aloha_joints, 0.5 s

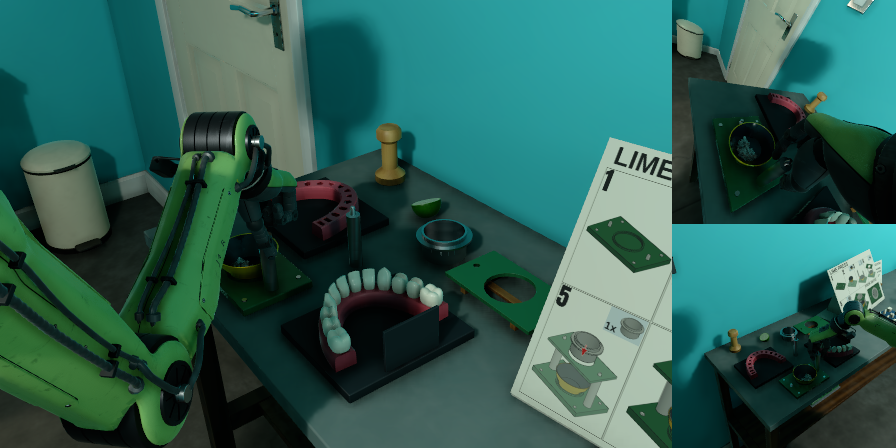R joints 22 3 95 -80 5, 598 -184 89, 1 0 -100, 100 -9 1, 6, tips 3 31 124, 29 60 126, 7 44 70, -10 41 61. Torso joints 759. Base. Camera -161 -483 589, 83 22 -51, 22 -97 -7
[0.386, 0.057, 1.662, -1.393, 0.081, 0.07, 0.003, 0.031, 0.124, 0.029, 0.060, 0.126, 0.007, 0.044, 0.070, -0.010, 0.041, 0.061, 0.759, 0.000, 0.000, 0.000]

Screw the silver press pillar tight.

[0.386, 0.058, 1.661, -1.393, 0.081, 0.00, 0.017, 0.045, 0.123, 0.022, 0.044, 0.121, 0.007, 0.044, 0.069, -0.010, 0.042, 0.061, 0.759, 0.000, 0.000, 0.000]
